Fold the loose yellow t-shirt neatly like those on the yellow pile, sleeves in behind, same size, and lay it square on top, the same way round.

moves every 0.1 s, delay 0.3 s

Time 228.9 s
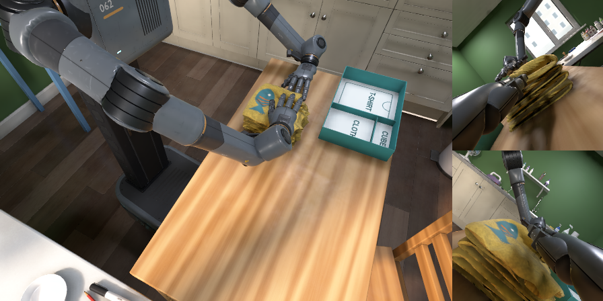C553 R542669402516591539535458584028t558603574i533643597m506652601r478644597e461585342 L561682448481584449529555579028t558397574i533358597m506347602r478356598e510615517

R500507499 Lr500498498
R499507499499500500500
R499508499 Lr500499498
R500508500 Lr500498498
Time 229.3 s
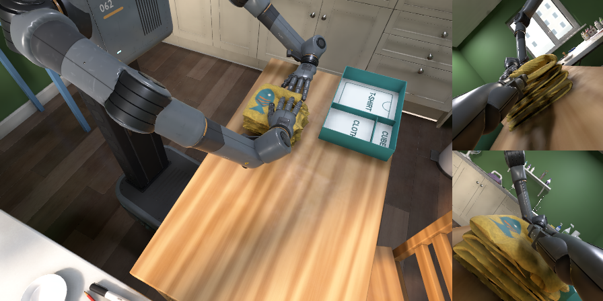C553 R542672402516591539535458584028t558603574i533643597m506652601r478644597e461587343 L561683449481584449529555579028t558397574i533358597m506347602r478357598e509615517

R500507500
R500504500 L501500503r500499498
L503500506501500499500r500498498
L504500508
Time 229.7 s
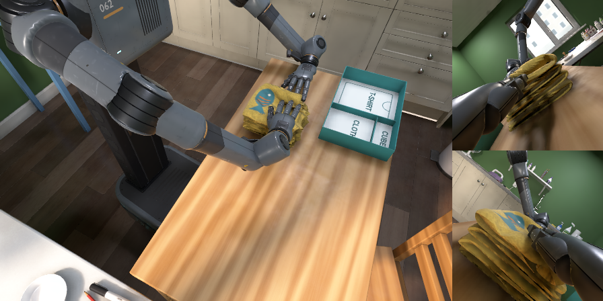C553 R542676401516591538535459584028t558603574i533643597m506653601r478644597e461589344 L561683448481584449529555579028t558397574i533358597m506347602r478357598e510615517

L503500508r500499498
L503500508r500498498
L503501508
L503501507501500500500r500498497
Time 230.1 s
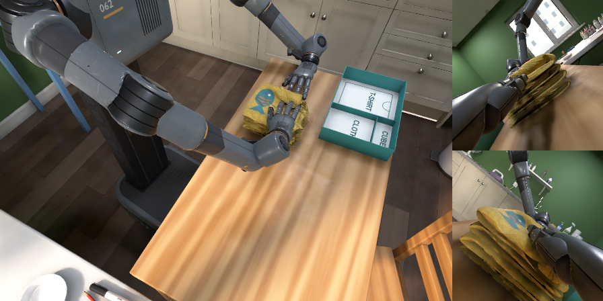C553 R542677401516591538535459584028t558603574i533643597m506653601r478644597e461590344 L562683451482584449529554579028t558397574i533358597m506347602r478356598e510615517

L503500507r500498498
R500501500 L503500508
L503500509r500499498
L506499513501500500500r500498498
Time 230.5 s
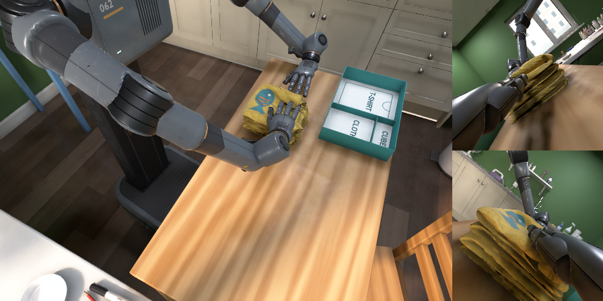C553 R542677401516591538535459584028t558603574i533643597m506653601r478644597e461590344 L563683455482585450529553579028t558397574i533358597m506347602r478356598e510615517

L509498518
L510498520501500499500r500499498
L509498519r500498498
L505498512501500500500
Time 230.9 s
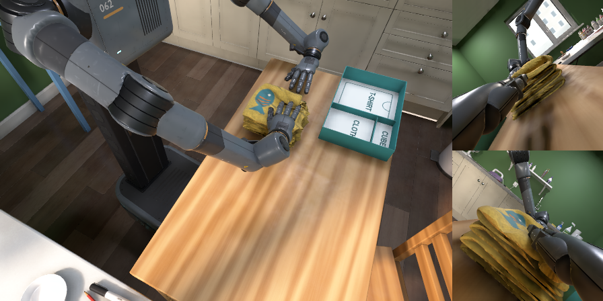C553 R542677401516591538535459584028t558603574i533643597m506653601r478644597e461590344 L566683460482585451529553580028t558397574i533358597m506347602r478356598e511614516

Lr500499498
Lr500498498
hold
L499499500501499500500r500499498
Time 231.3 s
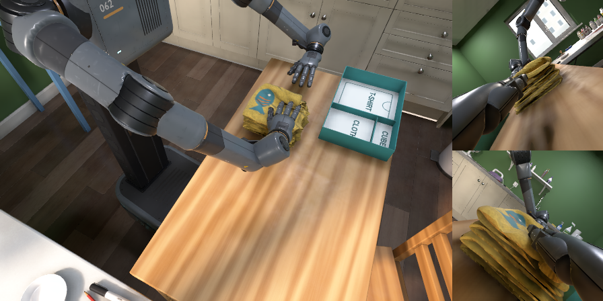C553 R542677401516591538535459584028t558603574i533643597m506653601r478644597e461590344 L569682466482585451529552580028t558397574i533358597m506347602r478356598e512614514

L496495501502494503500r500498498
L492490501502489505500
L489486501503488506500r500498497
R499499500 L489485501503487506500r500498498
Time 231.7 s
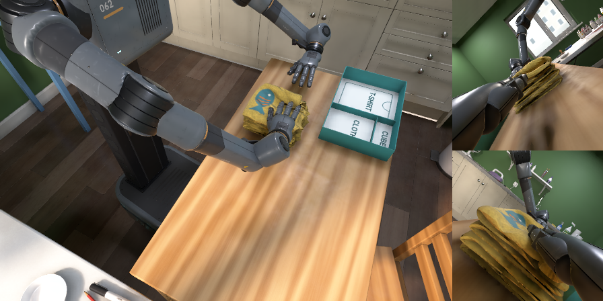C553 R542677401516591538535459584028t558603574i533643597m506653601r478644597e461590344 L568682466482586452528551581028t558397574i533358597m506347602r478357599e512614515

L489485501503487506500
L489486501502487507500r500499498
L489487500502487507500r500498498
L489487501503487506500
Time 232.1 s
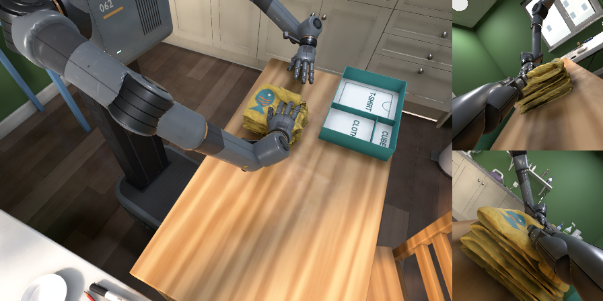C553 R542677401516591538535459584028t558603574i533643597m506653601r478644597e461590344 L564676467483587453507549587028t558397574i533358597m506347602r478356598e505607528

L489486501503487506500r500499498
L489486499502487507500r500498498
L490487494500486508500
L491488488497486508500r500499498
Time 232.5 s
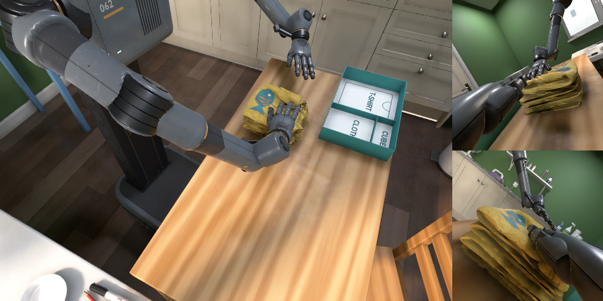C553 R542677401516591538535459584028t558603574i533643597m506653601r478644597e461590344 L559670467484587454484544588028t558397574i533358597m506347602r478356597e498597537

L491489486496486509500r500498498
L490489486496485509500
L490489485496485509500r500499498
L490488485496485509500r500498498
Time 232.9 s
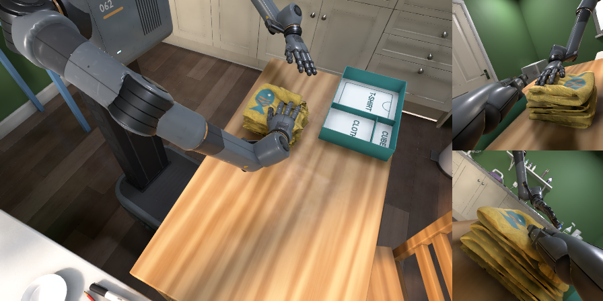C553 R542677401516591538535459584028t558603574i533643597m506653601r478644597e461590344 L554665463483584449460542582028t558397574i533358597m506347602r478357599e492589543

L491488485497486509500
L490489486497485510500r500498497
L490489486496485509500r500498498
L490489485496485509500
